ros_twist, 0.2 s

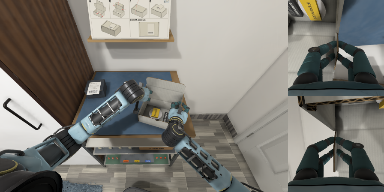R 547 -71 137, 92 -15 -36, 16 99 2, 0, tips 19 -8 130, 19 4 129, -19 6 130, -19 -6 130. L 557 125 168, 65 -4 -76, 4 100 -1, 0, tips 18 8 130, 19 -4 129, -19 -8 130, -19 4 130. Base. Head 14 48. Camera 130 19 648, 65 16 -74, 24 -97 0

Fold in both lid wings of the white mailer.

right_twist: {linear: {x: -0.029, y: 0.004, z: -0.040}, angular: {x: -0.06, y: -0.67, z: 0.02}}
right_gripper: {position: 0.000}
right_thumb: {thumb_x: 0.000, thumb_y: 0.000, thumb_z: 0.000}
right_index: {index_x: 0.000, index_y: 0.000, index_z: 0.000}
right_middle: {middle_x: 0.000, middle_y: 0.000, middle_z: 0.000}
right_ring: {ring_x: 0.000, ring_y: 0.000, ring_z: 0.000}
left_twist: {linear: {x: -0.050, y: 0.005, z: -0.045}, angular: {x: -0.08, y: -0.69, z: -0.01}}
left_gripper: {position: 0.000}
left_thumb: {thumb_x: 0.000, thumb_y: 0.000, thumb_z: 0.000}
left_index: {index_x: 0.000, index_y: 0.000, index_z: 0.000}
left_middle: {middle_x: 0.000, middle_y: 0.000, middle_z: 0.000}
left_ring: {ring_x: 0.000, ring_y: 0.000, ring_z: 0.000}
cmd_vel: {linear: {x: 0.000, y: 0.000}, angular: {z: 0.00}}
head: {pan: 0.00, tilt: 0.00}
